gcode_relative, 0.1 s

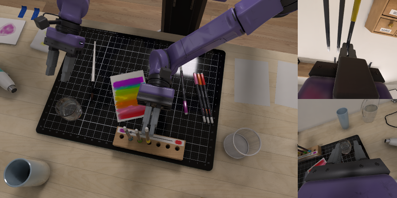R 579 -291 933, 84 -12 -53, -15 -99 0, 39. L 682 5 938, 100 2 2, -2 100 0, 8. Base. Camera 791 46 1499, -33 -10 -94, -24 97 -2

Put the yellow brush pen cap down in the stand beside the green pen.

T2 G91 G1 X0.0 Y0.1 Z-0.5 A0.0 B0.0 C0.0 S0.0
